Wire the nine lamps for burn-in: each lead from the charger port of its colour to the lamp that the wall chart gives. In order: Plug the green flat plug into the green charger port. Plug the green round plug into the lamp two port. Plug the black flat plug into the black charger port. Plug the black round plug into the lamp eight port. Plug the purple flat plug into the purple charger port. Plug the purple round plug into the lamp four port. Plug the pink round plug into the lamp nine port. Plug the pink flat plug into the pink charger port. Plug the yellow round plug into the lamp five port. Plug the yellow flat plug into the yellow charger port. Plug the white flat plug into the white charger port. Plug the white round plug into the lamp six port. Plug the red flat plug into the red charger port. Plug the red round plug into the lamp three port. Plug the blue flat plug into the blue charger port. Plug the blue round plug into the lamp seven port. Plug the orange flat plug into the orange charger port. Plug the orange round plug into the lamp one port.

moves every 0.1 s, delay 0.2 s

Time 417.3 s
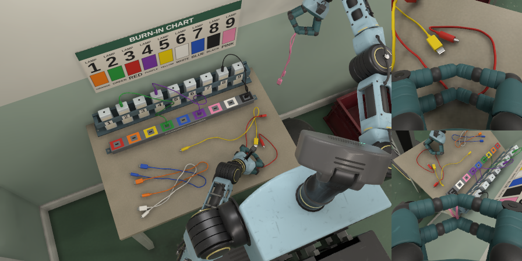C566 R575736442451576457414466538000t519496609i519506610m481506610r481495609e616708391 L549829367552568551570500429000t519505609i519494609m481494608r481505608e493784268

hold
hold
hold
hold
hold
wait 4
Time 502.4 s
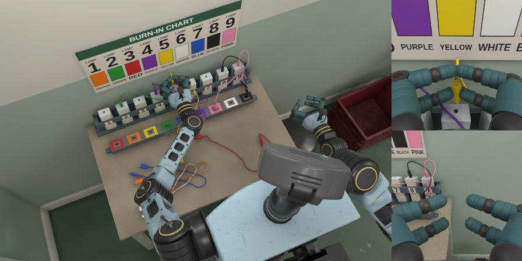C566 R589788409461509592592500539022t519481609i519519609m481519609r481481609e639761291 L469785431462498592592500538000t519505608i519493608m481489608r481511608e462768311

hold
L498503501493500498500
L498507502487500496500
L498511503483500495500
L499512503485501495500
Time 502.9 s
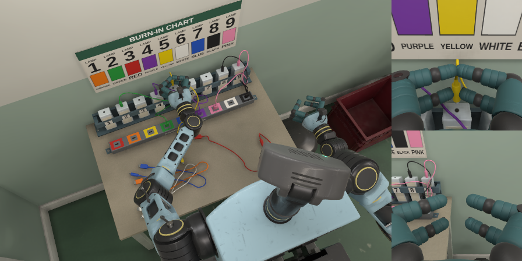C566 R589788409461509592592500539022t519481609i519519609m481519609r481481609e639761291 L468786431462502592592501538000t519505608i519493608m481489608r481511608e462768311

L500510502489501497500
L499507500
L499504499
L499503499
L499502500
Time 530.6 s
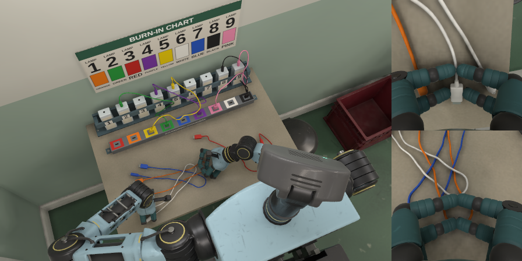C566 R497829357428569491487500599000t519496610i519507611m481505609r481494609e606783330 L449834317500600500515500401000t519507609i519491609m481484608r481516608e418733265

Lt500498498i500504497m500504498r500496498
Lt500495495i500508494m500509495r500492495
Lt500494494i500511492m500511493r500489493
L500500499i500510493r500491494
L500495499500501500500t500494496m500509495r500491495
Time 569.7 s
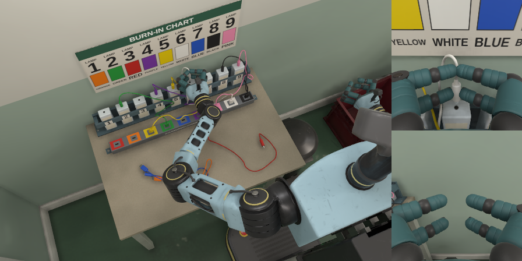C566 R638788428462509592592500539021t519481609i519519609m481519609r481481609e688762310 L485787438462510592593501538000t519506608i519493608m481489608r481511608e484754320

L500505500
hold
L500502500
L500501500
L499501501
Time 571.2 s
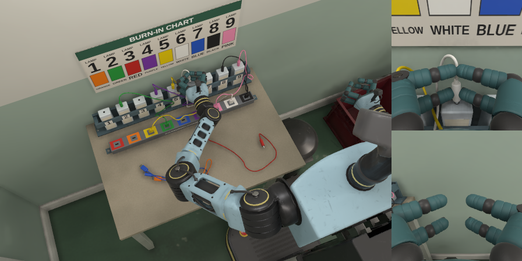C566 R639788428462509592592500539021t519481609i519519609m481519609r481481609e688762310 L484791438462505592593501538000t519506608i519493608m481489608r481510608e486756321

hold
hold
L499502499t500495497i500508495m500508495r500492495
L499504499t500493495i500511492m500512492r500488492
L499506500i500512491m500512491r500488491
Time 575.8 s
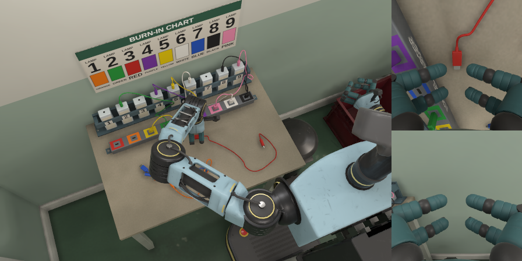C566 R638788428462509592592500539021t519481609i519519609m481519609r481481609e688762310 L492821389500600500511500401022t519519609i519480609m481481609r481519609e475726326

L509508500
L515515501500499500500
L517520500
L516523501
L513524500
L509522500e510510510
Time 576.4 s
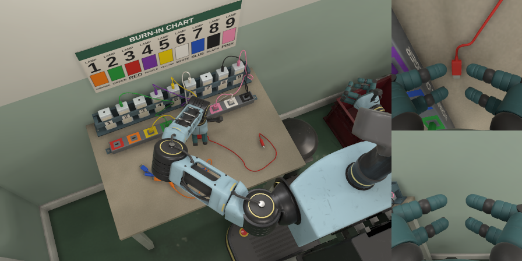C566 R638788428462509592592500539021t519481609i519519609m481519609r481481609e688762310 L496825389500600499512499401022t519519609i519480609m481481609r481519609e477728328

L505518499
L502512499501499500500
L501508499
hold
L500505499499500500500
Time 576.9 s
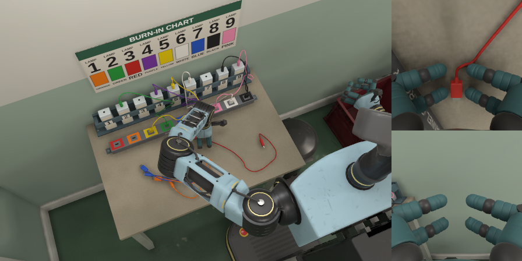C566 R638788428462509592592500539021t519481609i519519609m481519609r481481609e688761310 L499833390500600500512500401022t519519609i519480609m481481609r481519609e480732331

Lm500502500
Lt500501500
hold
Lm500503500
Lt500496501i500505500m500505500r500495500
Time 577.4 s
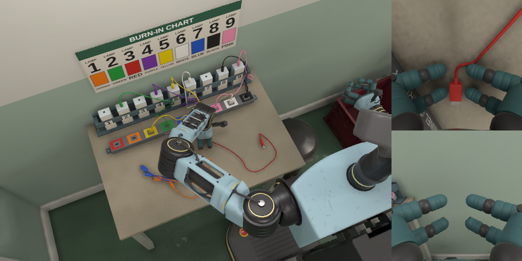C566 R639788428462509592592500539021t519481609i519519609m481519609r481481609e688761310 L500833390499600502513502401022t519519608i519480609m481479609r481519609e480732331

hold
Lt500497500i500505500m500505500r500495500
Lt500501500i500505500m500505500r500495500
Li500505500m500505500r500495500
Li500505500m500501499r500501500
Li500505500r500501500
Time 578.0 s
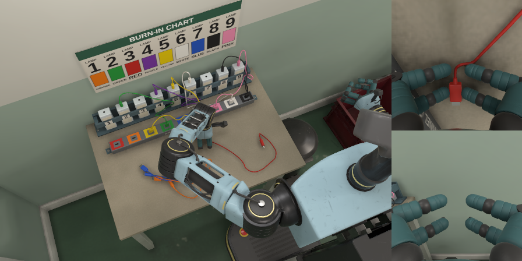C566 R639788428462509592592500539021t519481609i519519609m481519609r481481609e688762310 L500833389499600501513502401014t519517609i519487609m481483610r481514609e480733331

Li500505500
Li500505500
Li500505500
Li500505500
Li500506499
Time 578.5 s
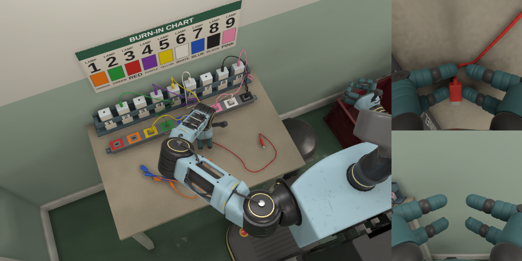C566 R639788428462509592592500539021t519481609i519519609m481519609r481481609e688762310 L500833389499600502513502401008t519517608i519494610m481483609r481514610e480733331

Lt500499500i500503497m500503499r500497498
Lt500496498i500506494m500507496r500493495
Lt500494497i500509491m500510494r500489493
Lt500494497
L499501500t500496498m500511494
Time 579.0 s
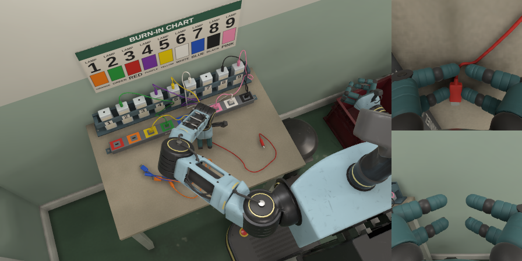C566 R639788428462509592592500539021t519481609i519519609m481519609r481481609e688762310 L500833389499600502513502401003t519516608i519497609m481484609r481513608e480733331

L499497500t500496499i500506496r500490495
L499491500
L499484500r500490494
L500482499i500506496r500490494
Lt500499500i500503498m500507496r500493496
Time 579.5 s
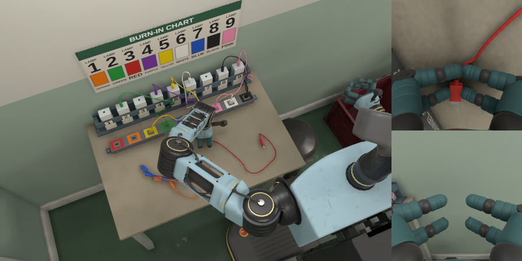C566 R638788429462509592592500539021t519481609i519519609m481519609r481481609e688762310 L499832390499600501513501401000t519513607i519499607m481485609r481512609e480732331

L501493498m500506497r500494497
Li500503498
Lt500499500
hold
hold
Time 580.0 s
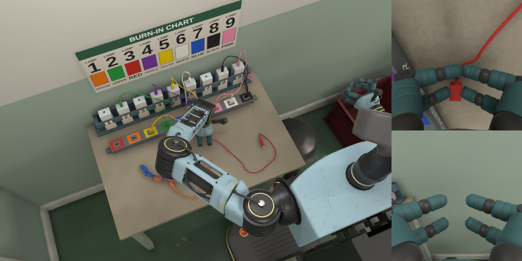C566 R638788428462509592592500539021t519481609i519519609m481519609r481481609e688761310 L500828390500600500513500401000t519513608i519499608m481484609r481513610e479730330

hold
L500490498t500497498i500506495m500510494r500490494
L501479498500499499500t500495496i500509492m500514491r500487490
L503462497498494492500i500510492r500486490
L506449495496487483500t500494496i500510491m500515490r500485489
L509439493496480474500t500493495i500512489m500517487r500483487e481483473
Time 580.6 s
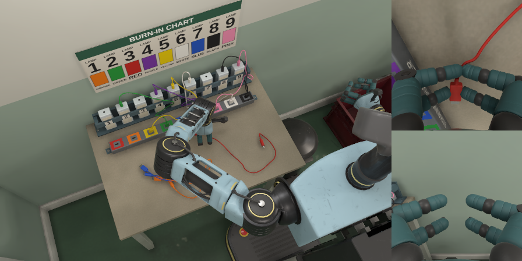C566 R638788428462509592592500539021t519481609i519519609m481519609r481481609e688761310 L500824390500600500514500401000t519512607i519500608m481485609r481512609e478729329

L513434491496475468500t500491494i500514486m500519485r500481484
L515432489498472465500t500490492i500516483m500521482r500479481
L518432487501470463500t500489491i500517481m500522480r500477479
L519431485504470464500t500488489i500519478m500523477r500476476
L520430483507471466500
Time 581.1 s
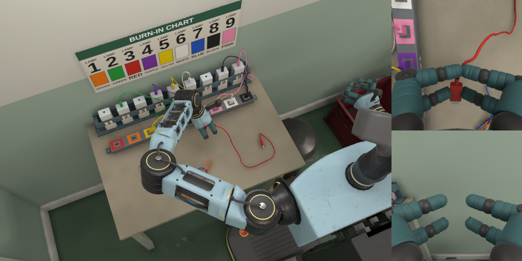C566 R638788428461509592592500539021t519481609i519519609m481519609r481481609e688762310 L505799387537593502540486410000t519512607i519500608m481486609r481512609e470722317

L521428481509473469500t500488490i500518479
L521426480511476473500
L521424479513481477500
L521422479515486482500
L520421479516492486500
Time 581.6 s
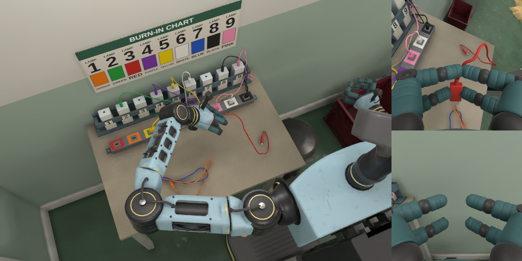C566 R638788428461509592592500539021t519481609i519519609m481519609r481481609e688762310 L514770381566568533564473428000t519511606i519501608m481486609r481512609e465720291

L519419480516497490500
L517419481516502494500
L516418482516506497500
L514420484516509499500
L512422486515510500500
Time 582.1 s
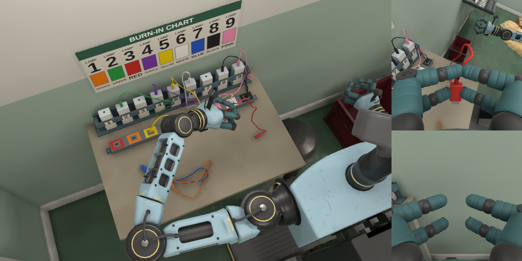C566 R638788428462509592592500539021t519481609i519519609m481519609r481481609e688762310 L521737373571548551566480428000t519511606i519501608m481486609r481512609e467717271

L509429489513509501500
L507437491511508501500
L505447494509507501500
L503456496507506500500
L502467498505504500500
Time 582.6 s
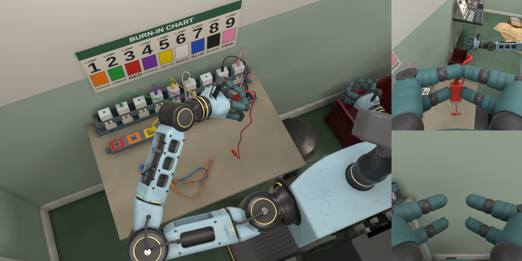C566 R638788428462509592592500539021t519481609i519519609m481519609r481481609e688762310 L525708369576540551557495418000t519511606i519501608m481486609r481512609e468714271

L501477499t500489491i500517480m500522479r500477478e500494507
L501487499502501500500t500490493i500516483m500521482r500479481e500495503
Lt500493496i500513488m500517487r500482486
Lt500496498i500509492m500513491r500486490
hold
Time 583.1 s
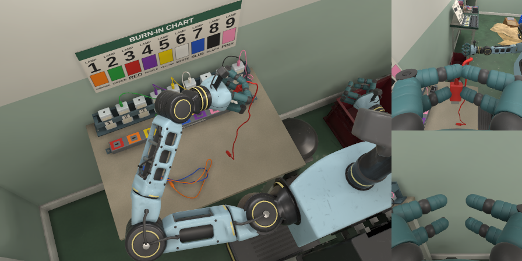C566 R638788428462509592592500539021t519481609i519519609m481519609r481481609e688762310 L526697368578538549554500416000t519511606i519501608m481486609r481512609e467711275

hold
Lt500495497
hold
hold
L502500498
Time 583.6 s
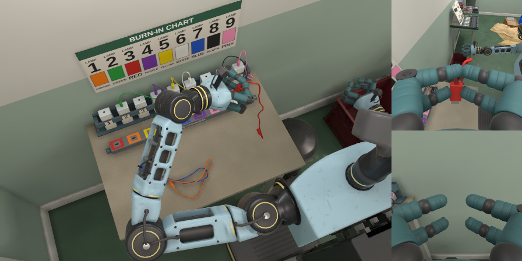C566 R638788428462509592592500539021t519481609i519519609m481519609r481481609e688762310 L526697368578538550554500416000t519512607i519500608m481486610r481512610e467711275

hold
hold
hold
hold
hold
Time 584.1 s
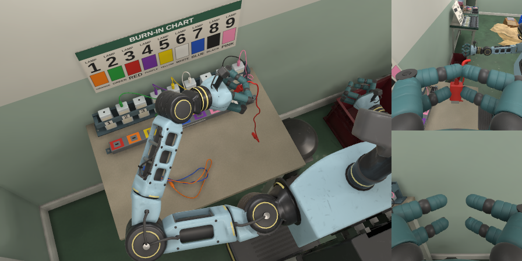C566 R638788428462509592592500539021t519481609i519519609m481519609r481481609e688762310 L526697368578538550554500416000t519512607i519500608m481486610r481512610e467711275

B500505500
B500516500
B500529500
B500541500
B501550500
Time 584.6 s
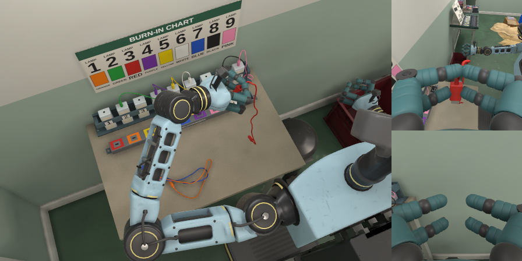C566 R636788427461509592592501539021t519481609i519519609m481519609r481481609e685762309 L524696367578538549554500416000t519512607i519500608m481486610r481512610e464711274

B501557499
B501560499
B500559499
B500555500
B500548500
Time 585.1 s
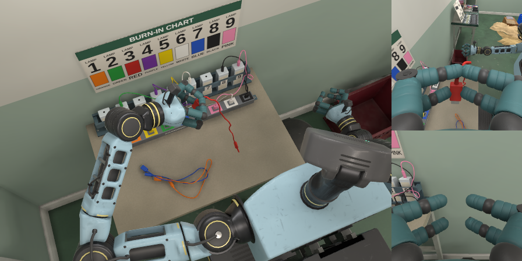C566 R608788416462509592592500538021t519481609i519519609m481519609r481481609e661762299 L496697356578538549553500415000t519511607i519501608m481486610r481512610e440711264

B500539500
B500527500
B500514500
hold
hold
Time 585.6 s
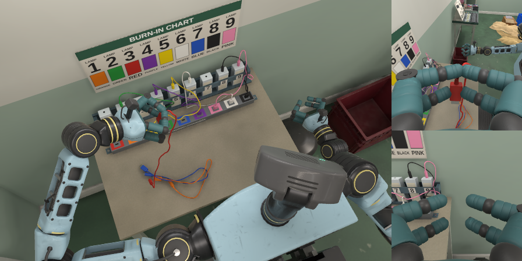C566 R589787408462509592592500538021t519481609i519519609m481519609r481481609e640762290 L476697348578537550553500415000t519511607i519501608m481486610r481512610e418711256

hold
hold
hold
hold
hold
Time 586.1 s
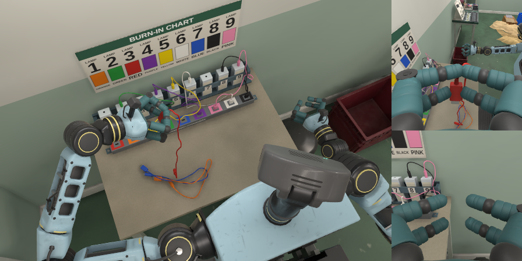C566 R590788408462509592592500538021t519481609i519519609m481519609r481481609e639762290 L477697348578538549553500415000t519511607i519501608m481486610r481512610e417711255

hold
hold
hold
hold
hold
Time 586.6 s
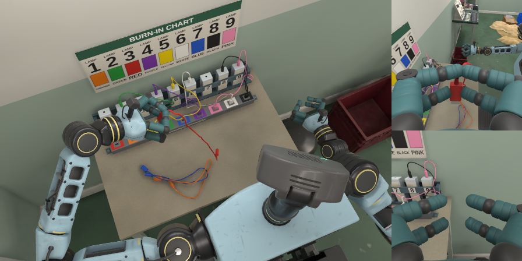C566 R589788408462509592592500538021t519481609i519519609m481519609r481481609e639762290 L477697348578538549553500415000t519511607i519501608m481486610r481512610e417711255

hold
hold
hold
hold
hold
